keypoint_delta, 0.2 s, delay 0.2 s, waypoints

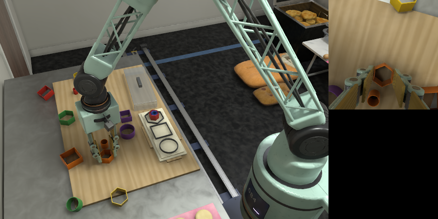R -203 875 703, 0 100 0, -88 0 -47, 43. Base. Camera 925, 1 68 73, 100 -1 0

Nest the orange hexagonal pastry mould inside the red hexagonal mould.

R509461510490500496506500505 B500500500
